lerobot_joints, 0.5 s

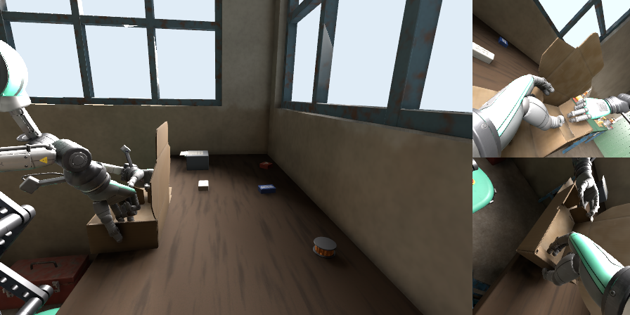R joints 57 42 -72 95 69 -54 -51, 501 -102 41, 33 -19 -92, 0 98 -21, 35, tips 16 24 124, 24 73 125, 6 76 125, -10 40 63, -21 40 57. L joints 5 21 -9 79 126 -47 -26, 489 113 78, 6 -100 -4, -99 -5 -12, 59, tips 19 -11 125, 23 -85 126, 8 -86 125, -10 -40 65, -21 -40 59. Torso joints 307. Base. Camera 726 -611 360, 9 96 -25, 100 -8 2
{"right_j1.pos": 56.7, "right_j2.pos": 42.1, "right_j3.pos": -72.0, "right_j4.pos": 94.6, "right_j5.pos": 68.6, "right_j6.pos": -54.3, "right_j7.pos": -50.9, "right_grip.pos": 37, "right_thumb_x.pos": 15.5, "right_thumb_y.pos": 24.2, "right_thumb_z.pos": 123.6, "right_index_x.pos": 23.6, "right_index_y.pos": 72.7, "right_index_z.pos": 125.1, "right_middle_x.pos": 6.2, "right_middle_y.pos": 76.2, "right_middle_z.pos": 125.0, "right_ring_x.pos": -9.7, "right_ring_y.pos": 40.3, "right_ring_z.pos": 62.8, "right_little_x.pos": -21.0, "right_little_y.pos": 39.6, "right_little_z.pos": 56.7, "left_j1.pos": 4.6, "left_j2.pos": 20.6, "left_j3.pos": -9.3, "left_j4.pos": 79.4, "left_j5.pos": 126.3, "left_j6.pos": -47.1, "left_j7.pos": -26.3, "left_grip.pos": 61, "left_thumb_x.pos": 19.0, "left_thumb_y.pos": -11.2, "left_thumb_z.pos": 124.8, "left_index_x.pos": 23.4, "left_index_y.pos": -84.8, "left_index_z.pos": 125.5, "left_middle_x.pos": 7.7, "left_middle_y.pos": -85.6, "left_middle_z.pos": 125.5, "left_ring_x.pos": -10.0, "left_ring_y.pos": -40.4, "left_ring_z.pos": 65.3, "left_little_x.pos": -21.5, "left_little_y.pos": -39.5, "left_little_z.pos": 58.5, "t1.pos": 307.2, "forward.pos": 0.0, "left.pos": 0.0, "turn_left.pos": 0.0}

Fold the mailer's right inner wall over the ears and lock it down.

{"right_j1.pos": 56.8, "right_j2.pos": 41.6, "right_j3.pos": -73.5, "right_j4.pos": 96.0, "right_j5.pos": 62.2, "right_j6.pos": -54.5, "right_j7.pos": -46.6, "right_grip.pos": 14, "right_thumb_x.pos": 15.5, "right_thumb_y.pos": 33.1, "right_thumb_z.pos": 121.9, "right_index_x.pos": 22.8, "right_index_y.pos": 66.0, "right_index_z.pos": 124.3, "right_middle_x.pos": 6.2, "right_middle_y.pos": 69.9, "right_middle_z.pos": 123.9, "right_ring_x.pos": -9.7, "right_ring_y.pos": 41.4, "right_ring_z.pos": 60.9, "right_little_x.pos": -21.0, "right_little_y.pos": 39.6, "right_little_z.pos": 55.6, "left_j1.pos": 4.8, "left_j2.pos": 20.5, "left_j3.pos": -9.4, "left_j4.pos": 78.9, "left_j5.pos": 126.2, "left_j6.pos": -47.2, "left_j7.pos": -26.4, "left_grip.pos": 63, "left_thumb_x.pos": 15.5, "left_thumb_y.pos": -10.0, "left_thumb_z.pos": 124.1, "left_index_x.pos": 23.3, "left_index_y.pos": -84.7, "left_index_z.pos": 125.5, "left_middle_x.pos": 6.6, "left_middle_y.pos": -84.5, "left_middle_z.pos": 125.6, "left_ring_x.pos": -10.0, "left_ring_y.pos": -40.5, "left_ring_z.pos": 65.0, "left_little_x.pos": -20.6, "left_little_y.pos": -39.6, "left_little_z.pos": 57.8, "t1.pos": 307.0, "forward.pos": 0.0, "left.pos": 0.0, "turn_left.pos": 0.0}
